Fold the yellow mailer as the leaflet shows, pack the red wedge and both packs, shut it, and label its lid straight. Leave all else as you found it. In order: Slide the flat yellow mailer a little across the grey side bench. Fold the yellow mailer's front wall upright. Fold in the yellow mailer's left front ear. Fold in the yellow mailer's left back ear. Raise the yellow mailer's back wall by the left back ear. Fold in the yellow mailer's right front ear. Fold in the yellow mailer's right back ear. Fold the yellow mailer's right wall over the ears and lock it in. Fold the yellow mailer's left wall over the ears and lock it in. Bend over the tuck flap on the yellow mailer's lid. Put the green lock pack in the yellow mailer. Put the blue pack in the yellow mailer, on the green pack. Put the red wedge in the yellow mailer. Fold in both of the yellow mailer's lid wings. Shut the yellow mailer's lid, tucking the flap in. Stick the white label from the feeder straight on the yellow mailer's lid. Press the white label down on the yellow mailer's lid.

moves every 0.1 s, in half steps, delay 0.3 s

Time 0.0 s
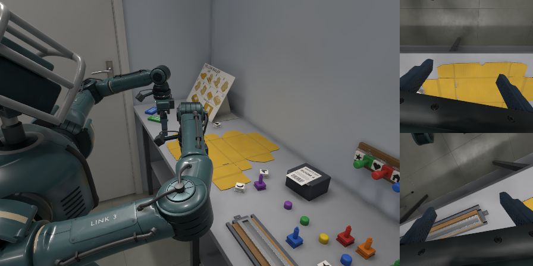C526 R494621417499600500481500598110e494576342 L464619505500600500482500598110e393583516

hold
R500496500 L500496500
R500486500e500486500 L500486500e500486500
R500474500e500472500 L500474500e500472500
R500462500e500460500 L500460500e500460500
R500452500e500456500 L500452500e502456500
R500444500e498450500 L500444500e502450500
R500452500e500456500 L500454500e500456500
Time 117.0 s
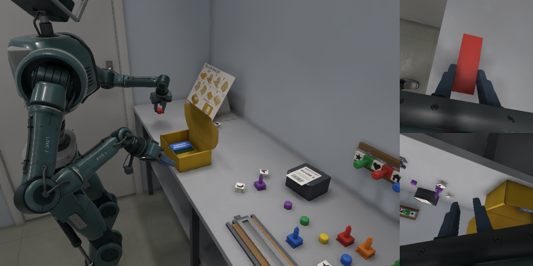C526 R473639472568566530434540563024e399609390 L442648630481588543592500540035e378598613

L492494473497514494500
L484486440494532487500
L474480413491546479500
L472478399491552477500
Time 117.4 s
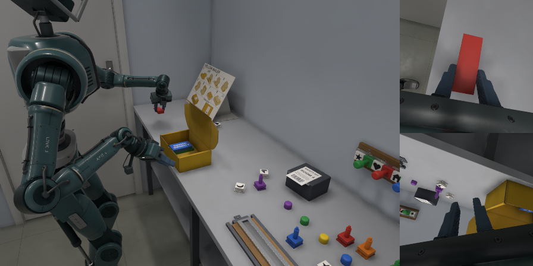C526 R473639472568566530434540563024e399609390 L442647630481588543592500540035e378598613

L478480384493556479500
L487484377499558480500
L501490375508556483500
L515496375516552486500
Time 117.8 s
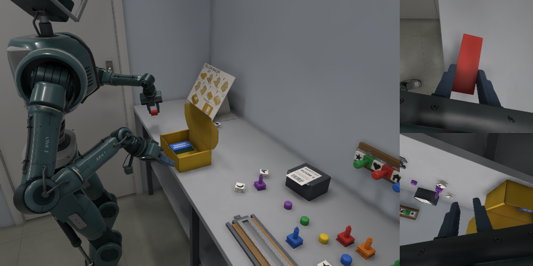C526 R473639472568566530434540563024e399609390 L437643611509591540599487507035e364596616

L532502379523546491500
L542504381529542492500
L551506384531540494500
L557506387528538496500
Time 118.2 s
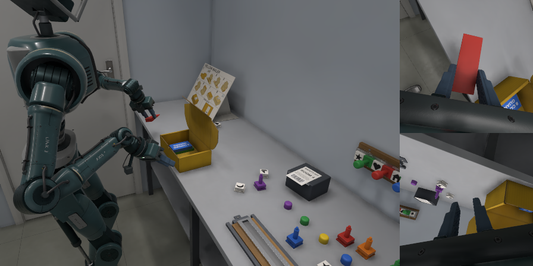C526 R473639472568566530434540563024e399609390 L438641585534586538592478468035e362599614

L568504390522538501500
L574502395517538506500
L583500402510538513500
L588496407501538520500
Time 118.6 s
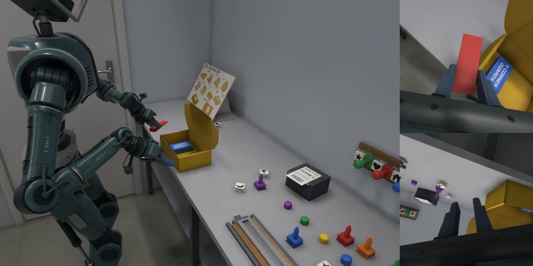C526 R473639472568566530434540563024e399609390 L449643561549576543578484439035e379610600

L593492413495536525500
L592490419491534525500
L581492430489528524500
L561494447491522519500
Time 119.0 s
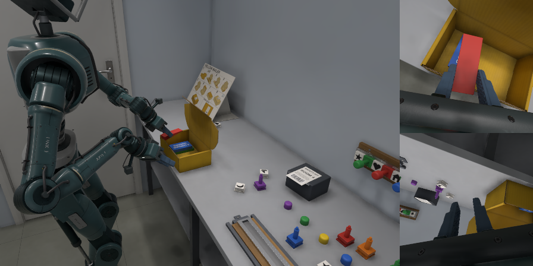C526 R473639472568566530434540563024e399610390 L467643540551579534560496420035e398611586

L534496471493512511500
L511498490
hold
L500498502500500500500
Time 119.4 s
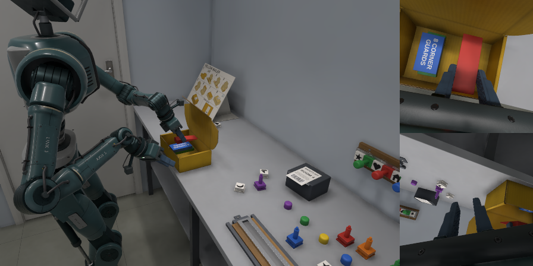C526 R473639472568566530434540563024e399610390 L482641527543588521544500410035e413606575

L500500502
L500504502
L502522502
L506542503
L508560503
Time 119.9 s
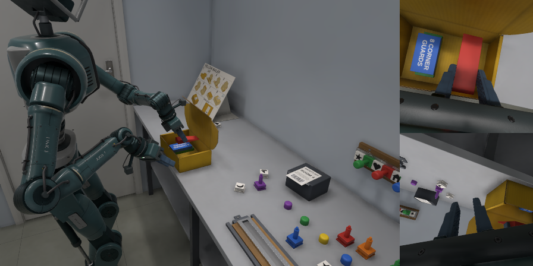C526 R473639472568566530434540563024e399609390 L483641527543588520543500410035e414605574

L508570503
L506568503
L504558501
L500550500
